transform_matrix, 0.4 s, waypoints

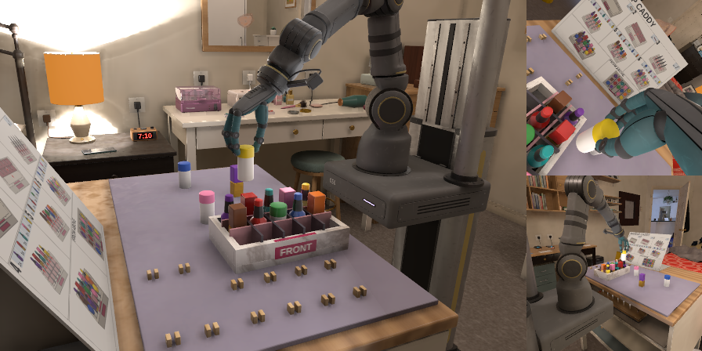R 490 139 180, 0 -1 -100, 100 0 0, 25, tips 13 25 106, 20 64 108, 3 62 108. Base. Camera 767 843 377, -38 -87 -32, -92 39 2
matrix: -0.005 1.000 0.000 0.490 1.000 0.005 -0.005 0.139 -0.005 0.000 -1.000 0.180; gripper: 0.025; thumb: 0.013 0.025 0.106; index: 0.020 0.064 0.108; middle: 0.003 0.062 0.108
base: 0.000 0.000 0.000

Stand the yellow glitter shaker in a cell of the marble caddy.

matrix: 0.200 0.980 0.002 0.407 0.980 -0.200 -0.006 0.219 -0.005 0.003 -1.000 0.188; gripper: 0.010; thumb: 0.013 0.032 0.104; index: 0.019 0.060 0.107; middle: 0.003 0.058 0.107
